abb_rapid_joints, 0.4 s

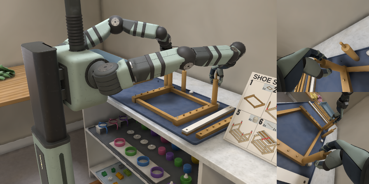R joints 107 25 26 30 -27 -81 -67, 635 -266 156, -1 -1 -100, 19 98 -1, 29, tips 13 18 104, 20 60 106, 5 61 105, -8 34 55. L joints 122 -13 40 56 66 -20 10, 638 61 158, 1 0 -100, -83 -55 -1, 29, tips 13 -19 104, 20 -60 105, 5 -61 105, -8 -34 55. Torso joints 676. Base. Camera -428 -1072 634, 55 75 -38, 80 -60 -2
T_ROB_R: MoveAbsJ [106.8,24.7,26.3,29.6,-27.4,-80.7,-67.1], vmax, fine, tool0;
T_ROB_R: g_MoveTo 29.5;
T_ROB_R: Set_thumb [12.9,18.4,104.4];
T_ROB_R: Set_index [19.9,60.4,105.8];
T_ROB_R: Set_middle [5.2,60.6,105.5];
T_ROB_R: Set_ring [-8.4,33.9,55.3];
T_ROB_L: MoveAbsJ [122.1,-13.0,40.2,56.0,65.7,-19.7,9.6], vmax, fine, tool0;
T_ROB_L: g_MoveTo 28.9;
T_ROB_L: Set_thumb [12.8,-18.8,104.3];
T_ROB_L: Set_index [20.3,-60.0,105.3];
T_ROB_L: Set_middle [4.9,-60.6,105.0];
T_ROB_L: Set_ring [-8.2,-33.8,55.2];
Set_torso [675.5];
Set_base [0.0,0.0,0.0];

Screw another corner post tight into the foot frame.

T_ROB_R: MoveAbsJ [106.7,24.5,26.5,29.1,-27.2,-81.0,-67.2], vmax, fine, tool0;
T_ROB_R: g_MoveTo 24.1;
T_ROB_R: Set_thumb [12.9,21.4,104.4];
T_ROB_R: Set_index [19.9,55.4,105.8];
T_ROB_R: Set_middle [5.1,56.6,105.4];
T_ROB_R: Set_ring [-8.4,34.0,55.1];
T_ROB_L: g_MoveTo 25.0;
T_ROB_L: Set_thumb [12.8,-21.3,104.2];
T_ROB_L: Set_index [20.3,-56.5,105.3];
T_ROB_L: Set_middle [4.9,-57.6,105.0];
T_ROB_L: Set_ring [-8.1,-33.8,54.9];
